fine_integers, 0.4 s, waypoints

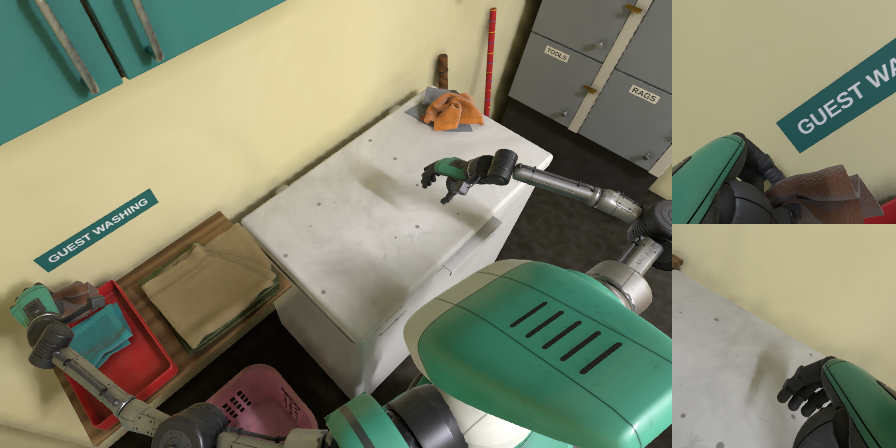R 495 -302 1001, 11 14 -98, 99 12 12, 49, tips 15 15 124, 21 79 125, 4 79 125, -13 80 122, -28 82 110. L 705 631 1025, 49 9 -87, -84 -23 -49, 0, tips 16 -37 123, 16 -58 124, 7 -45 63, -10 -43 56, -22 -42 51. Base. Camera 5 263 1906, 50 -26 -83, -52 -85 -4
49466,-30234,100123,-20576,-23386,-2790,4908,1450,1492,12442,2099,7898,12526,402,7903,12550,-1275,7957,12150,-2802,8185,10952,70487,63077,102519,-21473,16643,-4839,0,1604,-3695,12304,1631,-5778,12429,673,-4509,6260,-1025,-4303,5589,-2197,-4176,5071,0,0,0

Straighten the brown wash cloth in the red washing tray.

49467,-30250,100120,-20575,-23385,-2792,4940,1464,1546,12442,2096,7918,12528,404,7884,12548,-1272,7977,12153,-2797,8123,10948,70546,63024,102500,-21471,16673,-4840,0,2114,-7489,10133,2400,-1988,10111,667,-4458,6293,-1075,-4339,5551,-2148,-4152,5097,2,-24,-1
